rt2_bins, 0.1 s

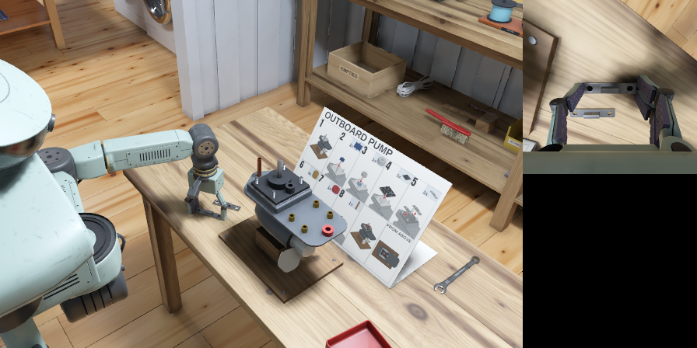R 645 284 13, 0 0 -100, -49 87 0, 83. Base. Camera 112 -639 1008, 48 61 -63, 79 -61 0

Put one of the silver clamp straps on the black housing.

0 128 128 132 128 128 128 98 128 128 128
